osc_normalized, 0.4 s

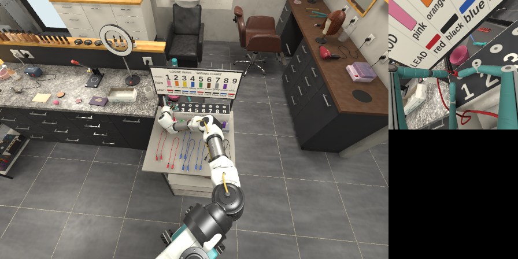R 836 -498 1025, 71 -57 -42, -48 6 -88, 25, tips 0 -19 168, 16 10 168, -17 8 168. Base. Head -42 57. Camera 32 -59 2045, 40 -35 -85, -66 -75 0

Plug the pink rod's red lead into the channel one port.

[-0.357, 0.174, 0.219, 0.108, 0.094, -0.062, 0.66, 0.000, 0.014, -0.003, -0.002, -0.006, 0.001, 0.013, -0.007, -0.005, 0.004, 0.001, 0.000, 0.000, 0.000]
